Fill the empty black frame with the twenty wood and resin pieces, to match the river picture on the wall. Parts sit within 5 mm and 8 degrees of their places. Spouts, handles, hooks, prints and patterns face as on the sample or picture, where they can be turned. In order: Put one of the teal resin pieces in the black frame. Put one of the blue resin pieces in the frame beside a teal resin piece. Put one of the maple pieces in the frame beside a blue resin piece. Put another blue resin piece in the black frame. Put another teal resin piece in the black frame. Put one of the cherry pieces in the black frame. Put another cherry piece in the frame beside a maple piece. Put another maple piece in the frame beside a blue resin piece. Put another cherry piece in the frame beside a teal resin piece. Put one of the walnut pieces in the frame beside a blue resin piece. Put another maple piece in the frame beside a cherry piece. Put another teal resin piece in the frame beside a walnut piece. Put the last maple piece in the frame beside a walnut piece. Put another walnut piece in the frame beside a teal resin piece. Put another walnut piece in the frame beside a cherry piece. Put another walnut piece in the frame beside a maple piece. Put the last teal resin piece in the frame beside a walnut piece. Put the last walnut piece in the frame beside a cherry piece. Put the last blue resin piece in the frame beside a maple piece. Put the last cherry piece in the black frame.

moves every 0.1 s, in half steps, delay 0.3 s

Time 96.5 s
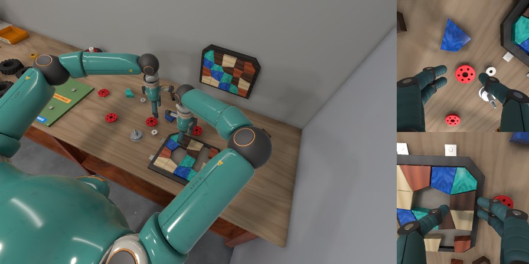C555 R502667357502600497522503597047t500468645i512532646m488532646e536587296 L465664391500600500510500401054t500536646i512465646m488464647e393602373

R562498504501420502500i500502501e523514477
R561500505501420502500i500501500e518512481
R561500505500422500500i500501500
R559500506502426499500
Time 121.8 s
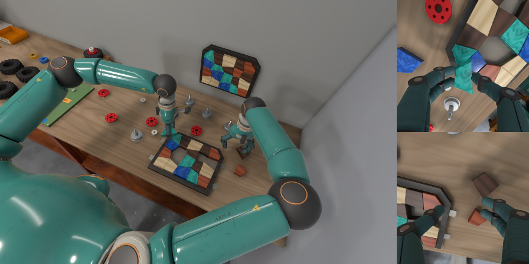C555 R554664344500600500596500473063t500460645i512540647m488539646e553591271 L486662358500600500494500400025t500523645i512481646m488479646e412599365

R532516515500568500500 L518538481500526500500
R521522509500554500500 L506530493501514497500
R510524504500532500500e497502508 L499516498501506497500
R503522501500514500500 L498504501500502500500
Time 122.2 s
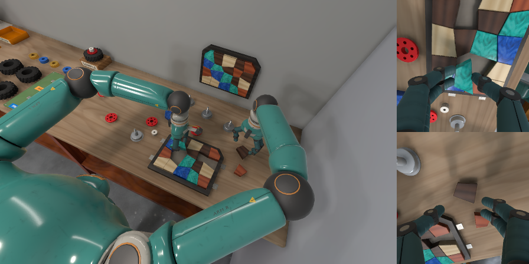C555 R563666348499600500567500425063t500460645i512540647m488539646e552594276 L495669348500600499464499407025t500523645i512481646m488479646e421604360

R498512501
hold
R500500500501500497500
hold
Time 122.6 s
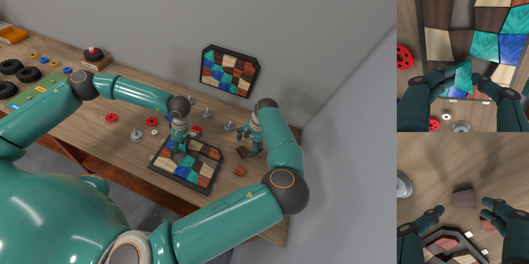C555 R564671348499600500554500416063t500460645i512540647m488539646e552595277 L495671348501600499462500408025t500523645i512481646m488479646e421605360

R500498500500500500500
R500500500
hold
hold
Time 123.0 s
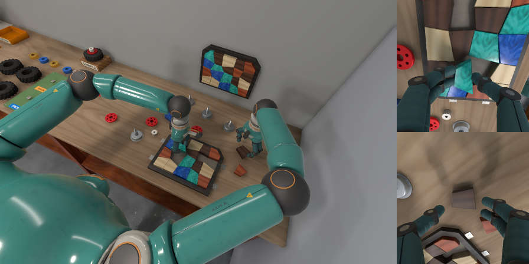C555 R564671348500600500554500416063t500460645i512540647m488539646e552594277 L495671348501600499462500408025t500523645i512481646m488479646e421605360

hold
R505510502 L504508500501500502500
R510524502501502502500t500503500i500497500m500498500 L507514501500498504500
R509532501t500504500m500497500 L506516500500498504500
R504532498t500502500m500498500 L503514501
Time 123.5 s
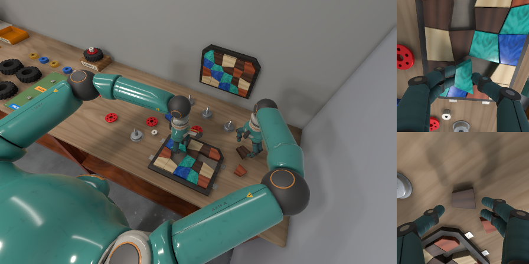C555 R565671348500600500554500416063t500460645i512540647m488539646e552595277 L495671348500600499462500408025t500523645i512481646m488479646e422606360

R500526500t500504500i500497500m500497500
R498520501i500497500m500497500
R498510501t500505500i500495500m500495500
R500504500t500505500i500495500m500495500
